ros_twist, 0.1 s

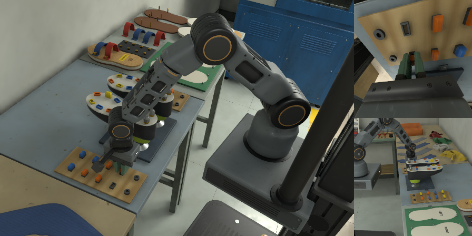R 405 306 36, -1 -1 -100, 98 19 -1, 11. Base. Camera -41 811 830, 36 -67 -65, -83 -55 10

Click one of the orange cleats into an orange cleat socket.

twist: {linear: {x: 0.006, y: -0.007, z: 0.222}, angular: {x: 0.00, y: 0.00, z: 0.00}}
gripper: {position: 0.000}
cmd_vel: {linear: {x: 0.000, y: 0.000}, angular: {z: 0.00}}
